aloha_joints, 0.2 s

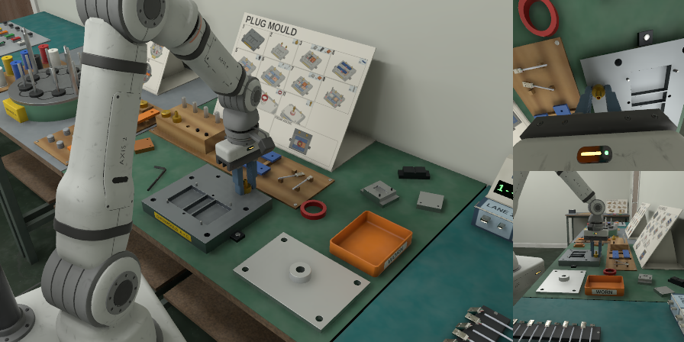R joints -28 19 120 0 42 -69, 447 203 44, 0 0 -100, -99 -13 0, 23. Torso joints 365. Camera -23 -626 729, 43 71 -56, 84 -54 -4
[-0.486, 0.331, 2.090, -0.004, 0.725, -1.212, 0.21, 0.365]

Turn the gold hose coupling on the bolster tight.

[-0.489, 0.330, 2.094, -0.007, 0.717, -0.717, 0.00, 0.365]
